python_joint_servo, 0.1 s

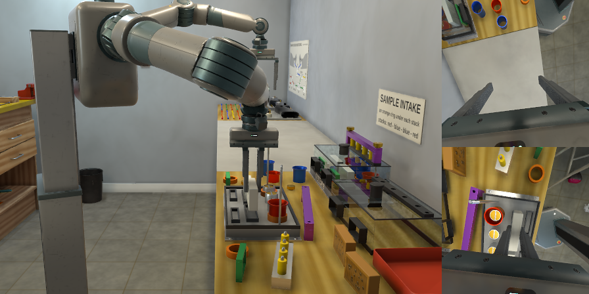R joints 48 79 -73 135 68 -79 -9, 369 -395 113, 0 0 -100, -91 40 1, 23. L joints 111 28 -123 66 116 -78 93, 750 275 327, 0 0 -100, -89 46 0, 128. Torso joints 864. Base. Camera -163 -1388 483, 39 89 -22, 92 -40 0
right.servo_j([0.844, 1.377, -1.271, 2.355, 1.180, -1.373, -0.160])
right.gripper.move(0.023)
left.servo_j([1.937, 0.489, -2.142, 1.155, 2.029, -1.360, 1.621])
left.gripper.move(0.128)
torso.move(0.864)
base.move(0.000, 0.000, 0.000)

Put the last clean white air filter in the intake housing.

right.servo_j([0.841, 1.335, -1.290, 2.344, 1.148, -1.375, -0.129])
right.gripper.move(0.017)
left.servo_j([1.939, 0.492, -2.142, 1.161, 2.029, -1.359, 1.624])
